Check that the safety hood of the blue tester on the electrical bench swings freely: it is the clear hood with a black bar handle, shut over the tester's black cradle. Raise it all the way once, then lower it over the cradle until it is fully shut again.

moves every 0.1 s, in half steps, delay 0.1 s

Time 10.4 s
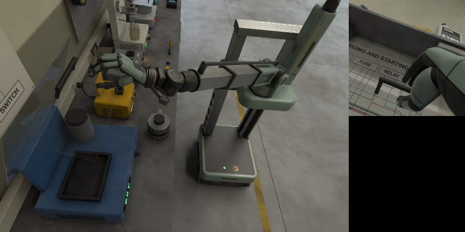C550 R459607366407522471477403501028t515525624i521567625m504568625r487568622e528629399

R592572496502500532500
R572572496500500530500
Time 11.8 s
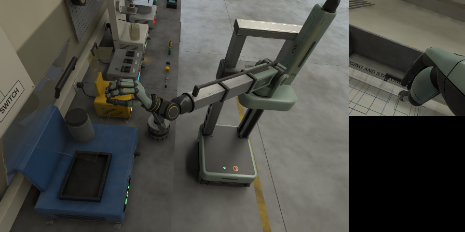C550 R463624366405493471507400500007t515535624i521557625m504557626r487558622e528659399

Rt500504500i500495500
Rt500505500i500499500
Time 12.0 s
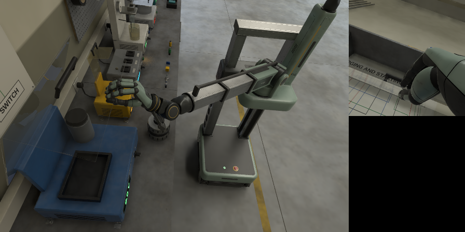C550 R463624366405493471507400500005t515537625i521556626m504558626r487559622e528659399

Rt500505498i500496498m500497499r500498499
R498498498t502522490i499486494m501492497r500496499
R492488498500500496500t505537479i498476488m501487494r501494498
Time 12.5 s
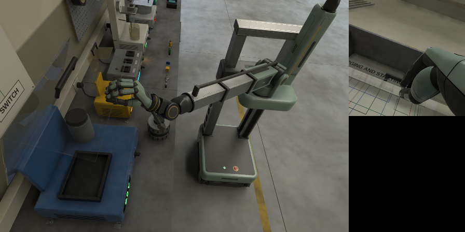C550 R463624366405494471506400500001t515539624i521553625m504556625r488557621e528658399

R444430500500500474500t507543473
R438424500500500472500
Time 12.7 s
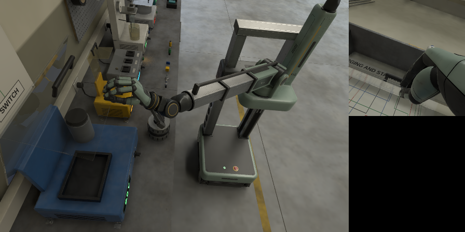C550 R460620366404499471502400500001t515539624i521553625m505556625r488556621e526651399

R442434500500498474500
R452448498500498478500
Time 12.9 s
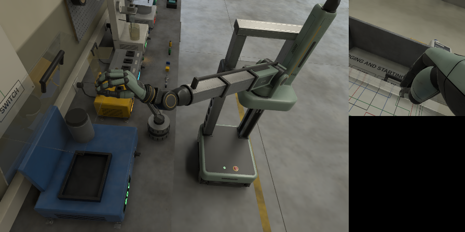C550 R454614366405506471493400500001t515539624i521553625m505556625r488556621e522643399

R462460498500500482500
R470470498500500488500
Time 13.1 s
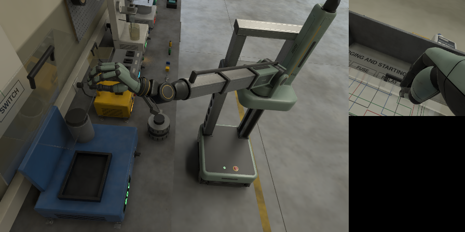C550 R451610366405512470488401500001t515539624i521553625m505556625r488556621e520638399

R478478498498500492500
R482484498
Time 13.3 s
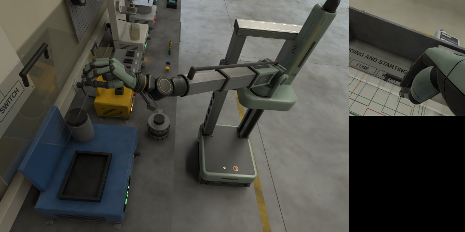C550 R448608366406514470485401500001t515539624i521553625m505556625r488556621e518635399

R486488498
R490490498
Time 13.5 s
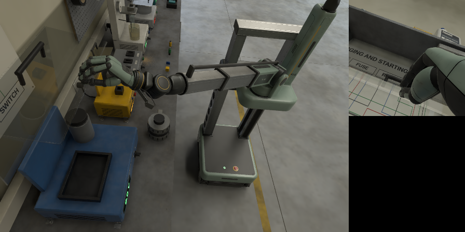C550 R447607366406515470484401500000t515539624i521553625m505556625r488556621e517634399

hold
hold
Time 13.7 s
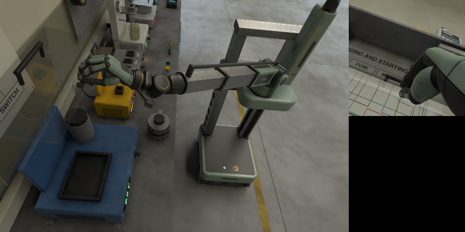C550 R447607366406515470484401500000t515538624i521552625m505555625r488556621e517634399

Ri498478488m500490495
hold
R494496498
R504504498500500500500
R518516498500500502500
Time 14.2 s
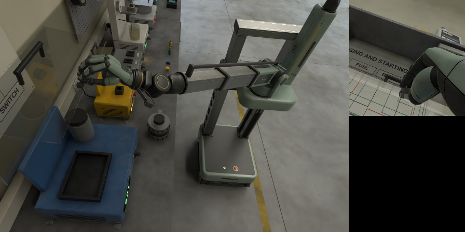C550 R447607366406515470484401501000t515538624i521552625m505555625r488555621e517634399

R540540496500500512500
R564566496500500522500i497476486
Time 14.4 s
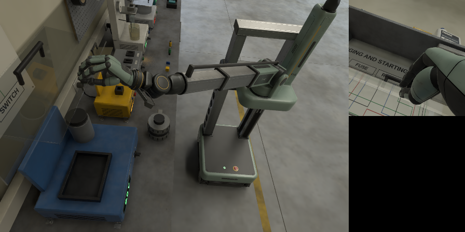C550 R448607366406514470485401501000t515539624i522553625m504556625r488557621e519637399

R574578496500500526500
R568578496502500526500i497475486m500487493
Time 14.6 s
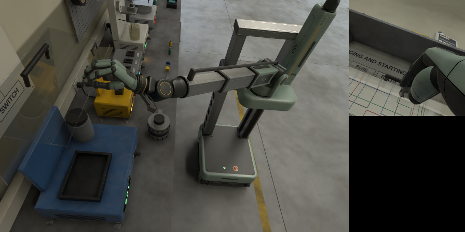C550 R452611366405509471491400500001t515539624i522553625m504557625r488557621e521641399

R552564496500500520500
R540550498500498516500
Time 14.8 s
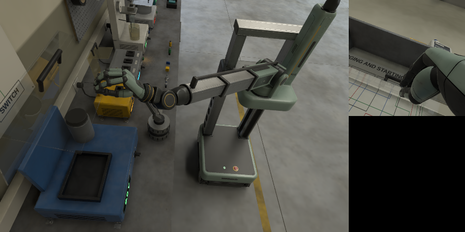C550 R459619366404499471502400500001t515539624i521553625m504557625r488557621e526654399

R526532498500498508500
R514518498
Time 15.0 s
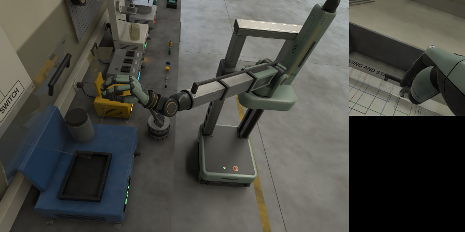C550 R462622366405493471507400500001t515539624i521553625m503557625r488557621e527658399

hold
hold
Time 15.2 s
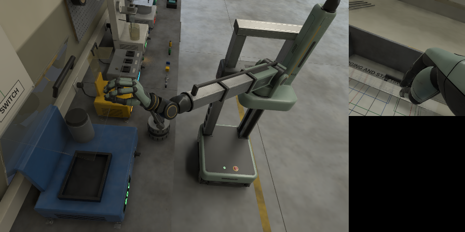C550 R462623366405492470508400500001t515539624i521553625m503557625r488557621e527659400

hold
R502500498t505527487i498484493m501492496r500496499
R500498498500500494500t501505498i500497499m500499499r500499500
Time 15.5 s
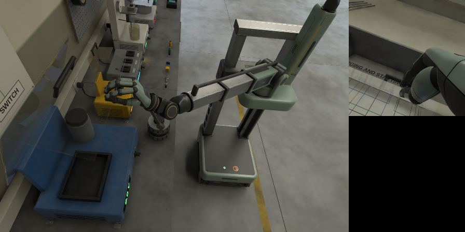C550 R462623366405492470508400500001t515539624i521553625m503557625r488557621e527659400

R504500498500500496500t500499500i501500500m500501500r500501500
R508504500i503501500
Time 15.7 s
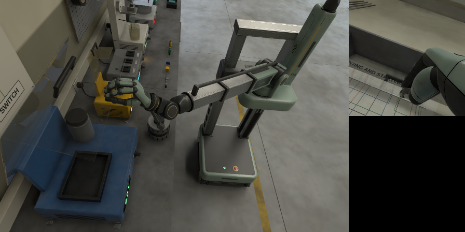C550 R462623366405493470507400499003t514538624i520554625m503557625r487557622e527659399

R518510498t501500500m500502501r500501500
R526512498i500500499m500501500r500501500
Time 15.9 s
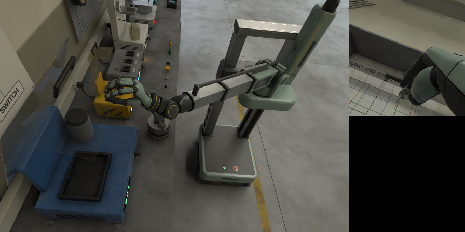C550 R463624366405494470507400500005t515537624i521556626m503558625r488559622e528659400

R540512498500500498500t500496499i500503499m500504499r500504499
R550510498500500494500t500493500i500508499m500508499r501507499
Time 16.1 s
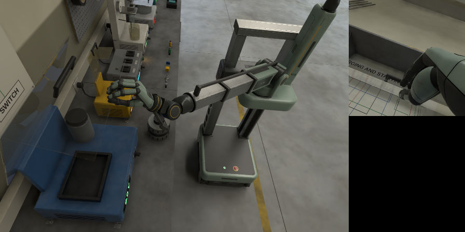C550 R465625366405494470506400500006t515537624i521557625m503559626r487560622e529659400

R556500498500500492500t500490501i500513500m501510500r500511500
R554486498500500488500t500492501i500509501m501506501r500507500
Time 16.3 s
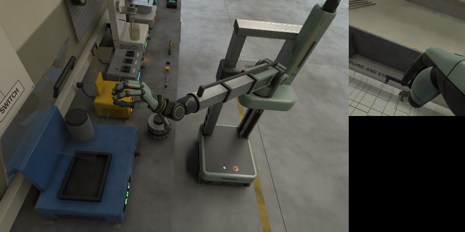C550 R471626366405496470504400500019t515531624i522564625m503566625r488566621e536660400

R538466498500500484500r500503500
R520448498498500480500
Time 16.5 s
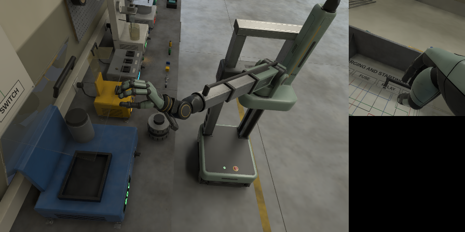C550 R475624366404500470500400500027t515527624i522568626m504569626r488569621e541657400

R492432500498500476500t500499500m500499500r500499500
R468424500500500472500
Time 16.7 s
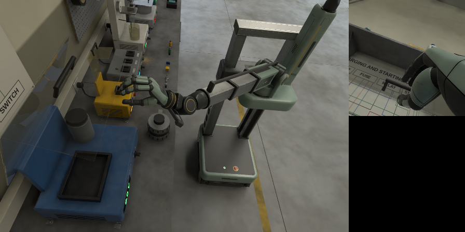C550 R475621366405505470495400500027t515526624i521568626m504569626r488569621e542654400

R440418500500500468500
R420416500500500466500
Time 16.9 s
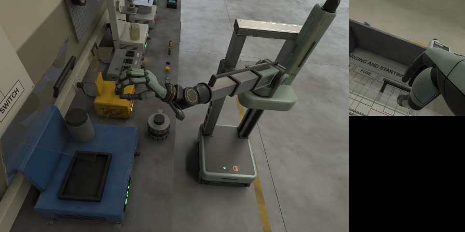C550 R472615366405513470487401500027t515526624i521568626m504568626r488568621e542645400

R404420500500500470500
R394430500500500476500
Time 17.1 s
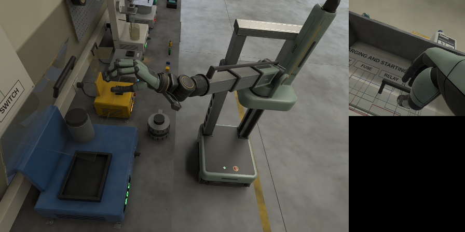C550 R463606366408524470474403501027t515526624i521568626m504568626r488568621e534630399

R388446500500500484500
R388462500500500488500
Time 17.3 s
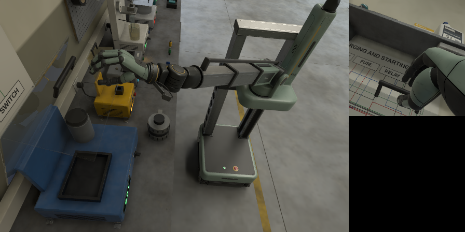C550 R453601366409530470469405501027t515526624i521568626m504568626r488568621e525622399

R402486500
R420504502t500502500i500497500m500498500r500499500
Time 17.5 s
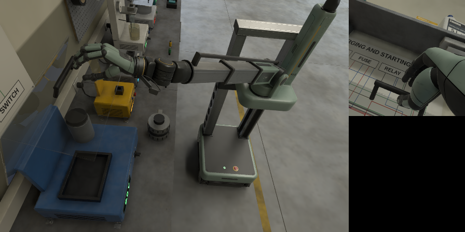C550 R444599366410532470466406500027t515526624i521568626m504568626r488568621e517619398

R444514500t500505500i500494500m500494500r500496500
R460512500
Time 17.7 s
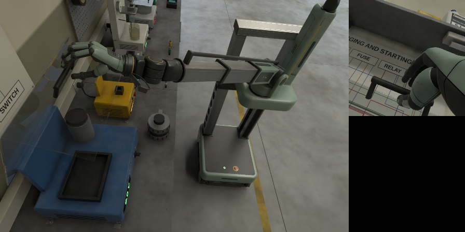C550 R439600366410532470466406500025t515527624i521567626m504567626r488568621e514619398

R478508500t500505500i500494500m500494500r500496500
Rt500504500i500494500m500494500r500496500
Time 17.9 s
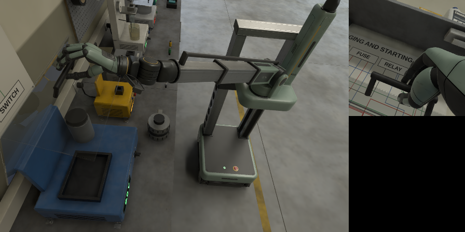C550 R436601366410532470466406501017t515530624i521563626m504562626r488565621e510620398

Rt500504500i500494500m500494500r500496500
Rt500504500i499493500m500494500r500496500
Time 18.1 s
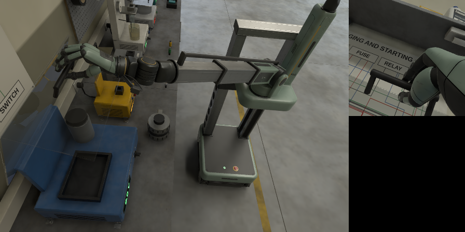C550 R435602367410532470466406501011t515533624i522559626m504559626r488562621e508621398

Rt500505500i499493500m500494500r500496500
Rt500505500i500494500m500494500r500496500
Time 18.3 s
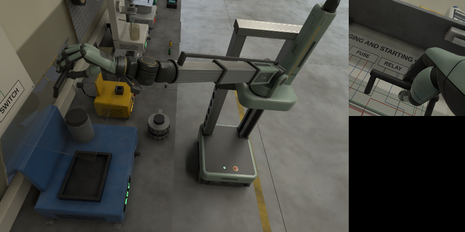C550 R435602367410532470466406501004t515536624i521555627m504554626r488559621e508621398

Rt500505500i500498499r500496500
Rt500501499i500495498m500499499r500495500
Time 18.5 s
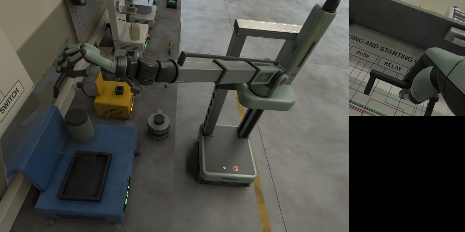C550 R435602367410532470466406501001t515537625i521556627m504552626r488558621e508620398

Rt502517493i498483494m501495497r500493500
R504502496t504534482i497474488m501491494r500491500
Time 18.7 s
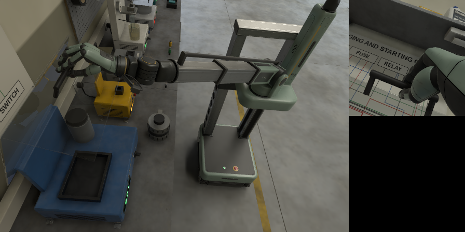C550 R435601367410532470466406501000t515537624i521554627m504550625r488553622e508620398

R518512496t507544473i497469484m501488493
R536522498500500502500
